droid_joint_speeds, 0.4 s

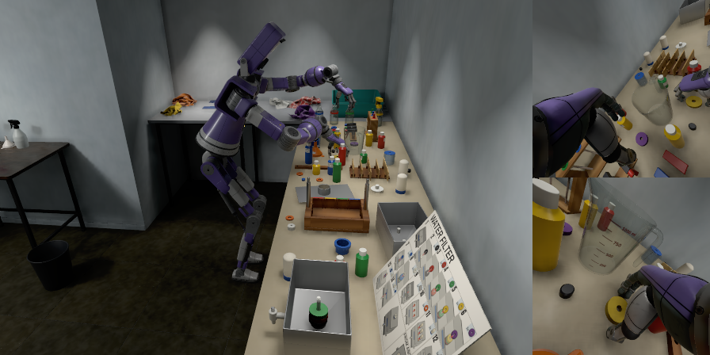R joints 80 20 -74 92 23 -78 69, 560 -5 16, 0 0 -100, 100 0 0, 62, tips 15 9 124, 24 85 125, 6 85 125, -10 40 66. L joints 98 50 -56 90 75 -74 5, 598 222 233, 0 0 -100, -87 50 0, 62, tips 15 -8 124, 24 -85 125, 6 -85 125, -10 -41 66. Torso joints 436. Base. Camera 469 -1965 818, -14 89 -43, 99 14 -4

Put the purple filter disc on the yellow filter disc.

[0.00, 0.00, 0.00, 0.00, 0.00, 0.00, 0.00, 0.58, 0.000, 0.033, 0.000, 0.000, -0.030, 0.000, 0.000, -0.030, 0.000, 0.000, 0.000, 0.000, -0.17, -0.16, -0.03, -0.33, 0.00, 0.24, -0.37, 0.35, 0.000, 0.000, 0.000, 0.000, 0.000, 0.000, 0.000, 0.000, 0.000, 0.000, 0.000, 0.000, 0.000, 0.000, 0.000, 0.000]
